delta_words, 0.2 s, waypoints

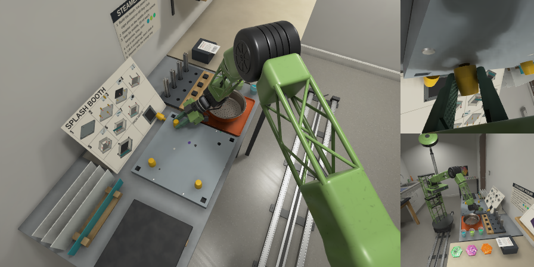R -104 897 615, -77 58 -27, 34 0 -94, 29. Base. Camera 938, 1 84 54, 100 -2 0

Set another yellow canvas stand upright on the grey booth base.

R down 5 tipaway 0 close 29 B500500500
